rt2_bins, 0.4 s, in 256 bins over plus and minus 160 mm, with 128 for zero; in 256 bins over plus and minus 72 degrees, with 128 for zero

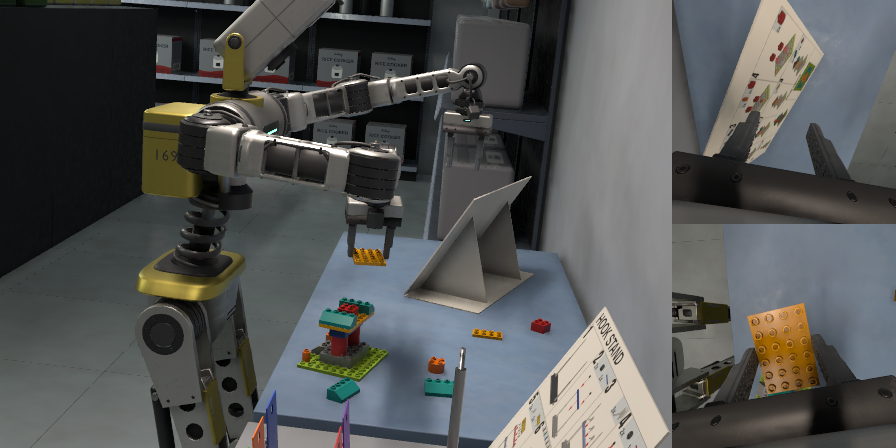R 312 80 183, -7 25 -97, 97 24 -1, 63. L 476 466 321, 0 0 -100, -100 7 0, 55. Base. Camera 531 -1734 675, -15 96 -23, 98 18 7

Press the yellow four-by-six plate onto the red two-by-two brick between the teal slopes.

0 128 128 128 128 128 128 133 128 128 128 128 128 128 127 103 131 105
